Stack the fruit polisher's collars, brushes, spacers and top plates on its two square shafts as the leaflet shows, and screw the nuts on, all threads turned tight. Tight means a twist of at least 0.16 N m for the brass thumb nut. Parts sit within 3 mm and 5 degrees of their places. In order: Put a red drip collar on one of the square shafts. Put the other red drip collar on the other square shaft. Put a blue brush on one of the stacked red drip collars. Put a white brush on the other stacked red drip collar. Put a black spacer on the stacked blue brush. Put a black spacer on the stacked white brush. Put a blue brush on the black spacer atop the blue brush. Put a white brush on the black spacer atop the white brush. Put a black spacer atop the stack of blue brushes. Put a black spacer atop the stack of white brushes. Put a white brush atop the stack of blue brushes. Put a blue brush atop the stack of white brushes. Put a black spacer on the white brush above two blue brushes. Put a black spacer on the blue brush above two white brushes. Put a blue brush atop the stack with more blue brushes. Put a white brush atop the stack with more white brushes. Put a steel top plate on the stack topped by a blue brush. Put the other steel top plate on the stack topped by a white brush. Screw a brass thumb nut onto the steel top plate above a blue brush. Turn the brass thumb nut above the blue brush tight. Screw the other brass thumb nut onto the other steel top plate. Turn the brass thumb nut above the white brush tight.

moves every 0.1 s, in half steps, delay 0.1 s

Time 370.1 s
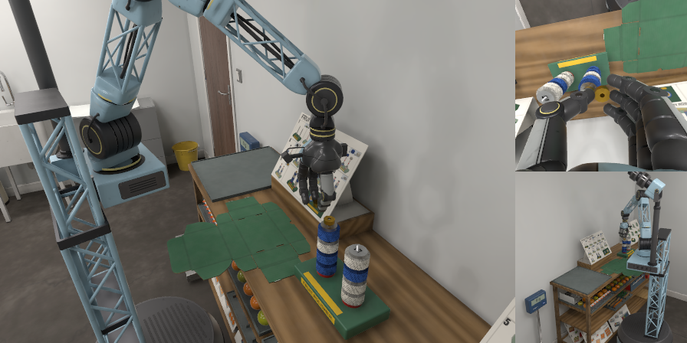C527 R545614433500600500478500598025t500477676i530518677m500525679r470516677e451480453

R556494402499484498500
R553496404499484498500e529548441
R550504411499486498500
R544512424499488498500
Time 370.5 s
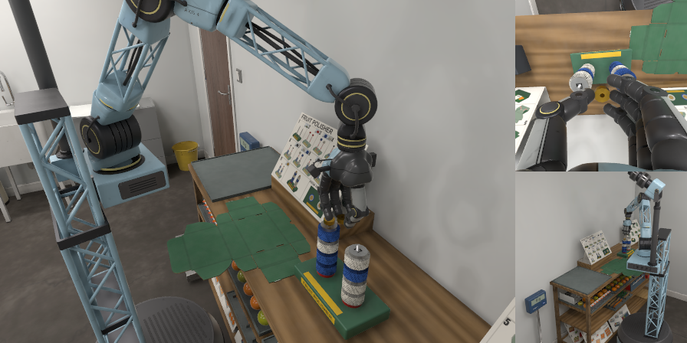C527 R556614412500600500467500594025t500477676i530518677m500525679r470516677e458491441

R530516450
R516518473499498498500
R506512491
hold
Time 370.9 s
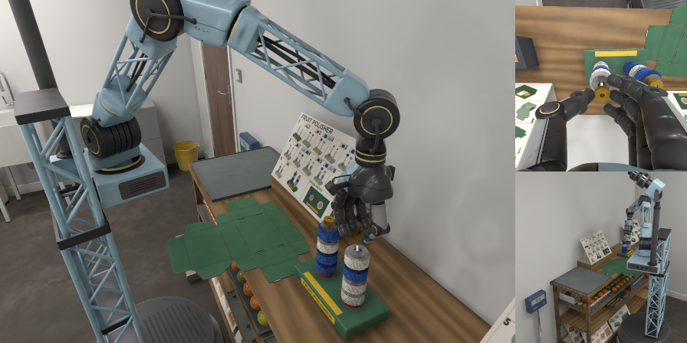C527 R561617405500600500464500593025t500477676i530518677m500525679r470516677e461496436

hold
R498498501
hold
hold
R500500500
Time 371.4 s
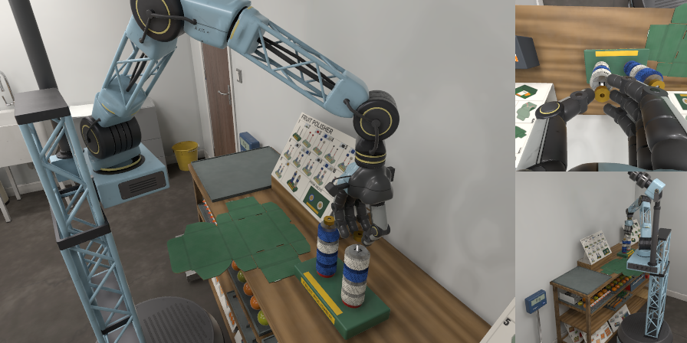C527 R561617405500600500464500593025t500477676i530518677m500525679r470516677e461496436

R500504500
R500508500
R497510499
R497508499
R497508499
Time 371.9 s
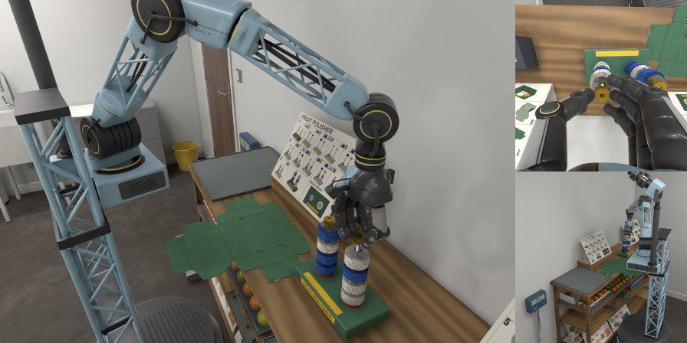C527 R561619405500600500464500593025t500477676i530518677m500525679r470516677e462497436

R500510500
R500510500
R500508500
R500508500
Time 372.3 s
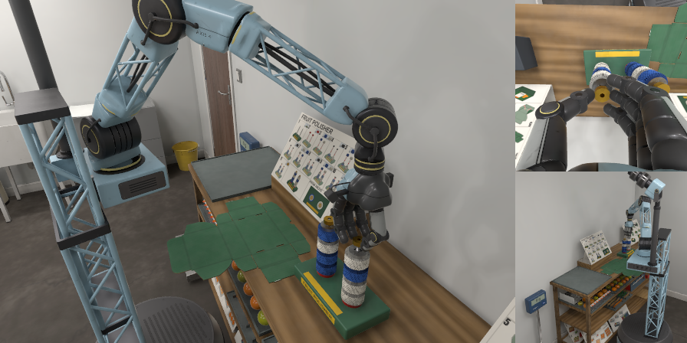C527 R560621405500600500464500593025t500477676i530518677m500525679r470516677e462498435

R500510500
R500510500
R500506500
hold
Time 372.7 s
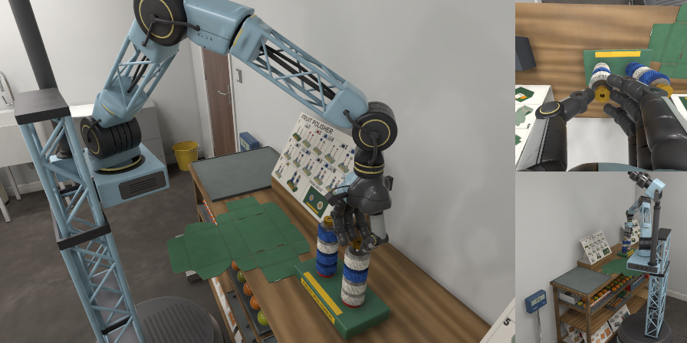C527 R560623405500600500464500593025t500477676i530518677m500525679r470516677e463498435

R500502500
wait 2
R500500500500512500500
R500502500500528500500
R497502499498554501500
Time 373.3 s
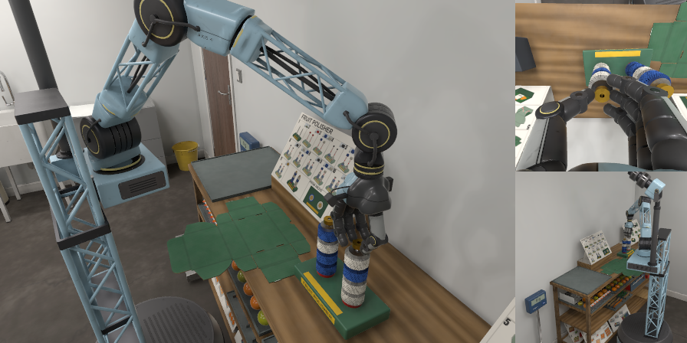C527 R560623405500600500467500595025t500477676i530518677m500524678r470516677e463498435

R497500499498578501500
R498500501499592498500
R498500501499594498500
R498500501498594501500
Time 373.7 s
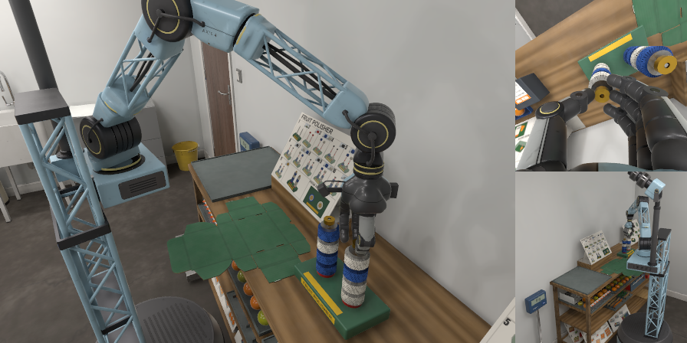C527 R560623405500600500518500598024t500477676i530518677m500524678r470516677e466497441

R500500500498594501500
R498500501500594500500
R498500501500594500500
R498500501498594501500
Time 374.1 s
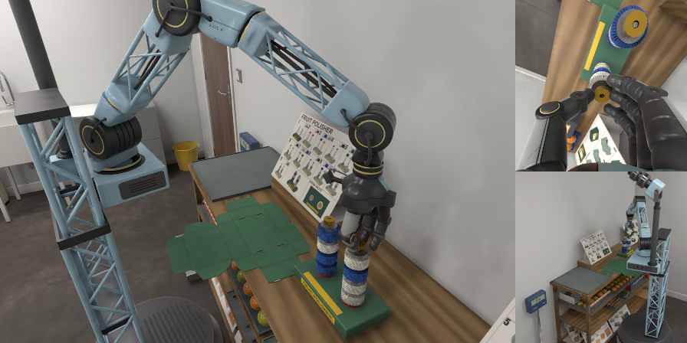C527 R560623405500600500577500564024t500477676i530518677m500524678r470516677e469496448

R498500501498592501500
R498500501500592500500
R499500503500594500500
R499500503498594501500
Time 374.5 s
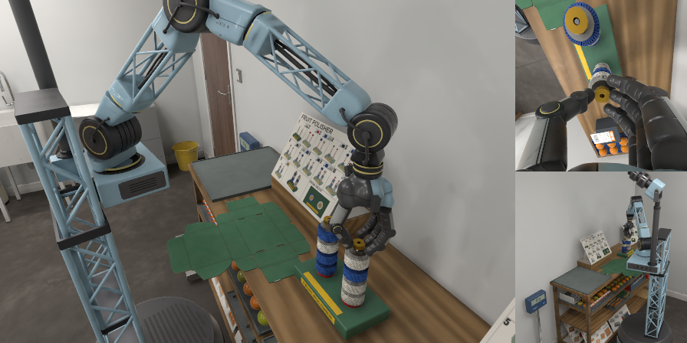C527 R560623405500600500600500500024t500477676i530518677m500524678r470516677e473497455

R499500503498594501500
R501500502500594500500
R501500502500594500500
R501500502498592501500
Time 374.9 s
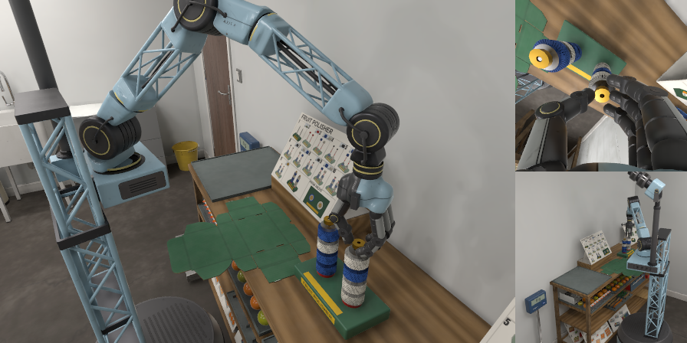C527 R560623406500600501570501429024t500477676i530518677m500524678r470516677e478499464

R501500502498592501500
R501500502500594500500
R500500500499594498500
R501500502498594501500
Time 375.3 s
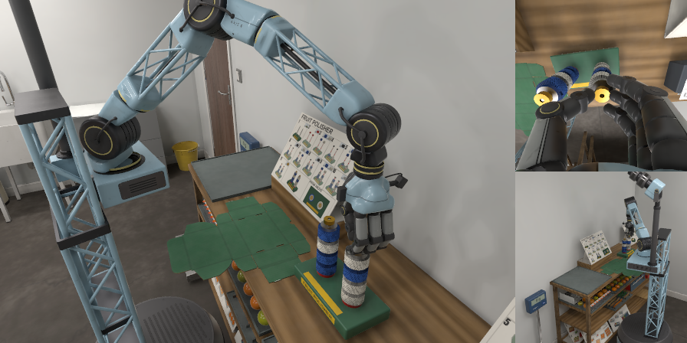C527 R560623406500600501517501402024t500477676i530518677m500524678r470516677e481500469

R501500502498594501500
R502500499500594500500
R502498499500594500500
R502500499500592500500
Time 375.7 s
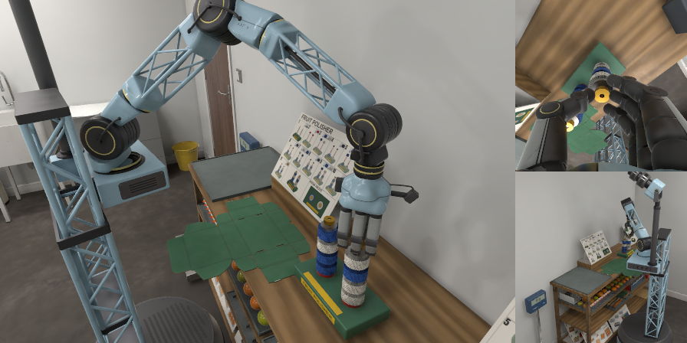C527 R560623406500600501450501413024t500477676i530518677m500524678r470516677e485504476

R502500499498592501500
R500500500498594501500
R502500499498594501500
R500498500499594498500
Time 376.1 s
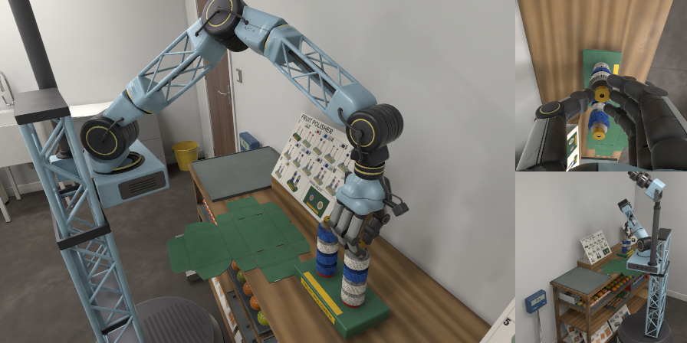C527 R561624405500600500406500465024t500477676i530518677m500524678r470516677e489508482

R500500500499584498500
R500500500500550500500
R500500500500518500500
R500500500500502500500
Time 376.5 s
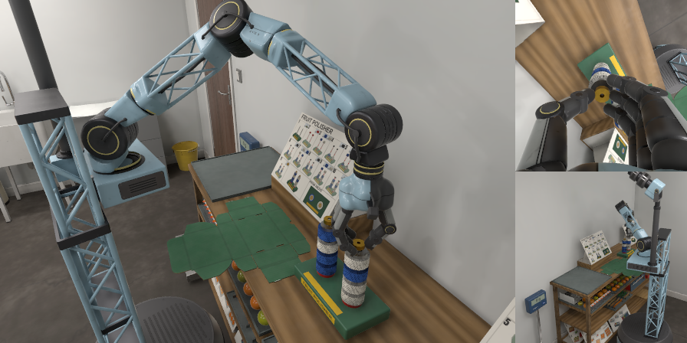C527 R561624405501600500402501521024t500477676i530518677m500524678r470516677e491512487

hold
Rt500503499m500494498
R500498500500496500500t500501500m500498500
R498498501500492500500t500499500m500501500
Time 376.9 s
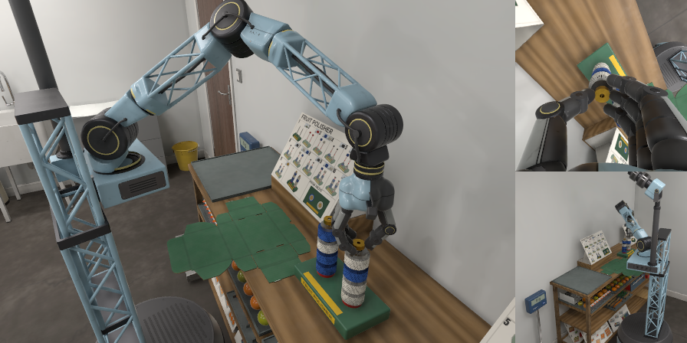C527 R561624405500600500402500522024t500477676i530518677m500524678r470516677e492512487

R498498501500486500500i500501500r500501500
R498498501500474500500t500499500i500502500m500501500r500502500
R498498501500446500500t500499500
R498498501500420500500t500497500i500504500m500503500r500504500
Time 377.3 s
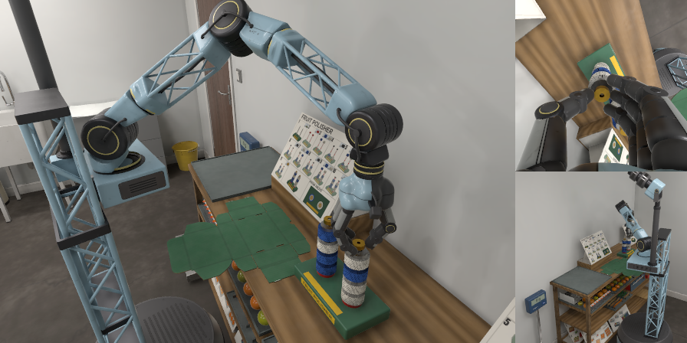C527 R560623405500600500401500511027t500475676i530518677m500526679r470517677e491511486

R497498499500408500500t500494499i500507500m500505499r500508500
R497500499500408500500i500507501m500504499r500509501
R498498501500408500500t500497500m500501500
R498500501501408502500m500498500
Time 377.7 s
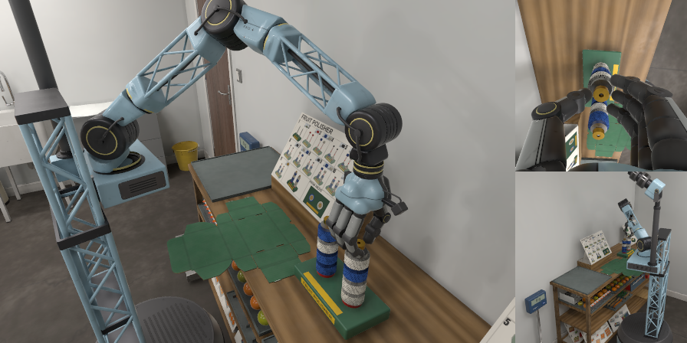C527 R560623405500600500413500450036t500471675i530525677m500530678r470524677e487506481

R499498498502408499500
R502500499502406499500i500501500
R500498500500406500500r500501500
R500498500500404500500
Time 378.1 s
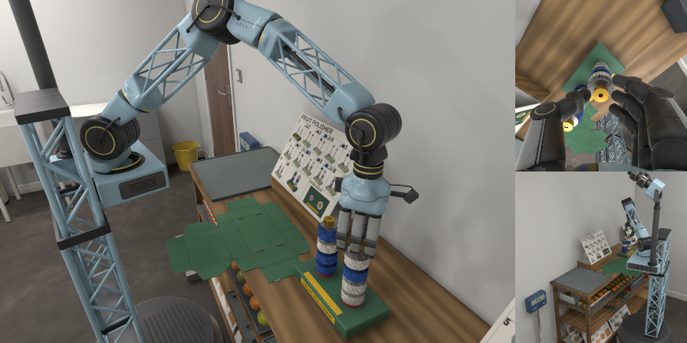C527 R560623405500600500465500406036t500470676i530527678m500528678r470527678e483502474

R500500500500404500500
R499500498503404501500
R500500500503404501500
R500498500500404500500
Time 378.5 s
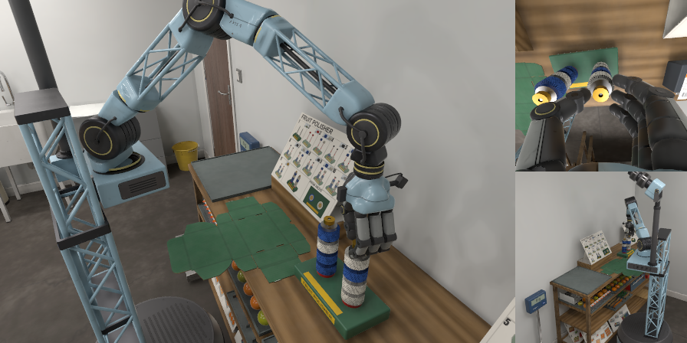C527 R560623405500600500535500406035t500470676i530527678m500528678r470528678e479500467

R499498503500404500500
R499500503502404499500
R500500500502406499500
R499500498500406500500
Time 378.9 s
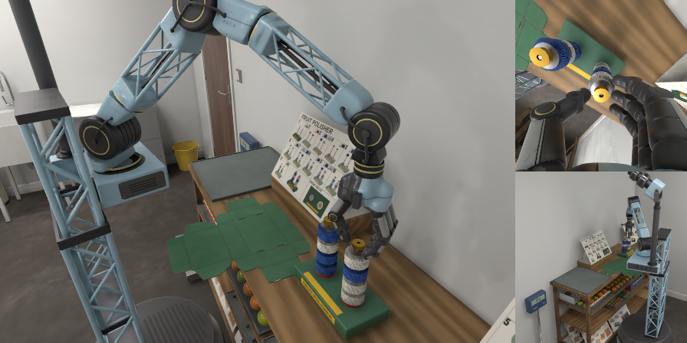C527 R560623406500600500588500452035t500470676i530527678m500528678r470528678e475498460

R500498500500404500500
R501500502501404502500
R500500500501404502500
R498500501502404499500
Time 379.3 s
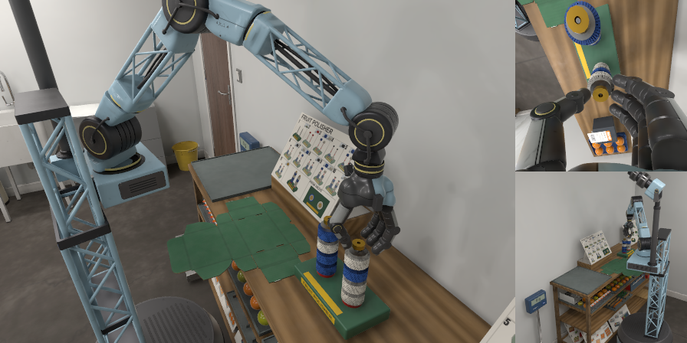C527 R560623405499600499595501530035t500470676i530527678m500528678r470528678e471497451

R498498501502404499500
R497498499500404500500
R500502500500404500500
R500502500500404500500
